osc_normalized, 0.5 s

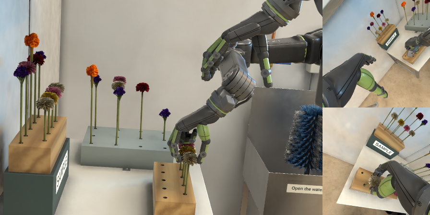R 544 92 166, -1 4 -100, 93 -36 -2, 36, tips 15 21 125, 24 71 125, 6 73 126, -10 41 64, -21 39 58. L 532 336 426, 0 0 -100, -87 50 0, 96, tips 15 12 123, 21 -106 124, 4 -106 125, -13 -107 122, -28 -104 102. Base. Camera 906 1318 631, -21 -94 -26, -98 20 8

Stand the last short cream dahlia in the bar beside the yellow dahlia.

[0.000, 0.000, 0.000, 0.000, 0.000, 0.000, -0.06, -0.001, -0.055, 0.002, 0.000, 0.056, 0.001, 0.000, 0.049, 0.002, 0.000, 0.000, 0.006, -0.001, 0.000, 0.006, 0.000, 0.000, 0.000, 0.000, 0.000, 0.000, -1.00, 0.000, 0.000, 0.000, 0.000, 0.000, 0.000, 0.000, 0.000, 0.000, 0.000, 0.000, 0.000, 0.000, 0.000, 0.000, 0.000, 0.000, 0.000]
